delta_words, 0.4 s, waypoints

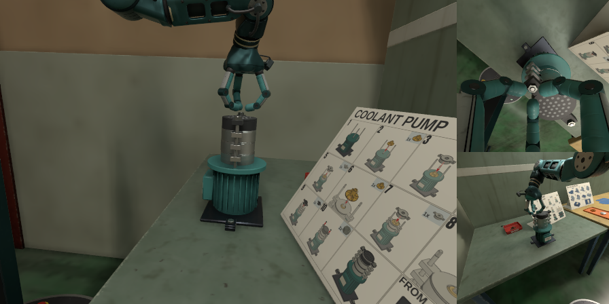R 33 48 650, 0 100 0, 20 0 -98, 20, tips 0 -19 136, 16 9 136, -15 9 136. Base. Camera 287, 1 23 97, 100 -5 0

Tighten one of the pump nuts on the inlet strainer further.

R down 12 cw 2 open 1t500500500i500500500m500500500 B500500500
